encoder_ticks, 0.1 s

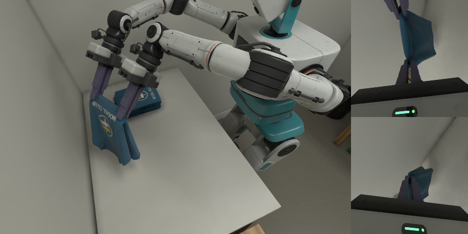R joints 117 18 -111 62 -66 48 98, 708 -35 319, 56 41 -72, -61 -39 -69, 8. L joints 122 8 -108 78 -100 86 7, 627 87 319, 62 31 -72, -61 -39 -69, 7. Torso joints 312. Base. Camera 555 520 747, -14 -65 -75, -96 28 -6
3375,2251,789,2751,1297,2599,3157,8,3438,2144,819,2936,905,3032,2131,7,312,0,0,2048

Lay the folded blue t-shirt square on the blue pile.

3375,2254,789,2754,1297,2598,3157,8,3438,2141,818,2936,904,3033,2132,4,312,3,0,1982
